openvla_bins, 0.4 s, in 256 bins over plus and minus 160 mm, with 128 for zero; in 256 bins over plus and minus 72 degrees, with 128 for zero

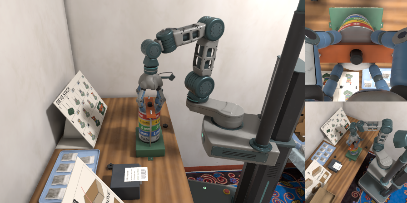R -11 13 1006, -2 88 47, -65 35 -67, 81, tips 0 -48 157, 48 0 158, 0 52 158, -52 0 158. Base. Camera 1529, 2 -88 -47

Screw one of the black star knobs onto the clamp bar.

139 78 122 128 120 124 80 128 134 128 123 128 128 128 120 128 136 128 128 128 128 128
